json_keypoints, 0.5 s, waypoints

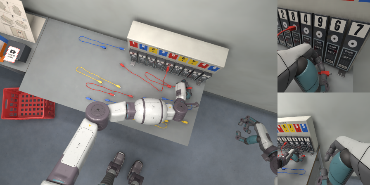R 653 -404 263, -8 59 -80, 100 5 -7, 13, tips 24 34 133, 26 82 135, 9 54 93. L 799 -129 32, 44 -41 -80, -69 -73 0, 1, tips 25 -41 133, 28 -70 136, 9 -55 83. Base. Camera 463 57 1286, 14 7 -99, 43 -90 -1
{"right": {"points": [662.9, -475.0, 359.6, 636.2, -405.0, 264.3, 669.5, -403.3, 262.1], "thumb": [24.3, 34.3, 132.9], "index": [25.9, 81.7, 135.1], "middle": [8.7, 54.4, 92.6]}, "left": {"points": [746.2, -78.7, 127.3, 791.9, -136.3, 31.9, 806.6, -120.7, 31.9], "thumb": [24.8, -40.5, 133.3], "index": [27.7, -70.0, 135.8], "middle": [8.9, -54.8, 83.4]}, "base": [0.0, 0.0, 0.000]}

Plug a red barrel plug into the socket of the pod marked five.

{"right": {"points": [662.6, -474.8, 359.3, 635.9, -404.9, 264.0, 669.1, -403.2, 261.7], "thumb": [24.3, 33.8, 133.0], "middle": [8.7, 54.3, 91.9]}, "left": {"points": [739.7, -69.4, 158.7, 784.8, -127.3, 63.3, 798.0, -112.3, 62.5], "thumb": [25.8, -48.5, 130.3], "index": [28.7, -63.0, 131.8], "middle": [8.9, -54.8, 82.5]}, "base": [0.2, 0.0, 0.000]}
